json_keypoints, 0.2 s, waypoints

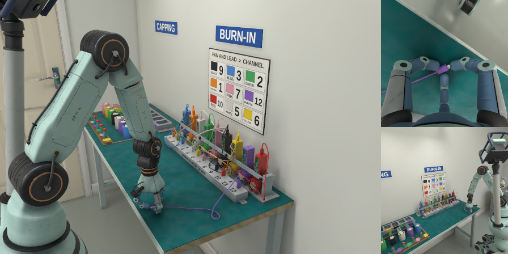R 305 74 1, 3 -2 -100, -2 100 -2, 24, tips 0 -20 133, 17 10 133, -17 10 133. Base. Camera -26 -803 683, 45 81 -37, 87 -49 -1
{"arm": {"points": [301.0, 76.4, 121.4, 304.9, 52.3, 1.9, 304.1, 95.8, 1.0], "thumb": [0.0, -19.6, 132.9], "index": [17.1, 10.2, 132.9], "middle": [-17.2, 9.6, 132.7]}, "base": [0.0, 0.0, 0.000]}

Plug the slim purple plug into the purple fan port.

{"arm": {"points": [303.5, 75.2, 126.9, 306.7, 51.5, 7.3, 306.1, 94.8, 6.6], "thumb": [0.0, -20.3, 132.5], "index": [16.7, 10.4, 133.2], "middle": [-17.0, 9.5, 132.5]}, "base": [0.1, 0.2, 0.000]}
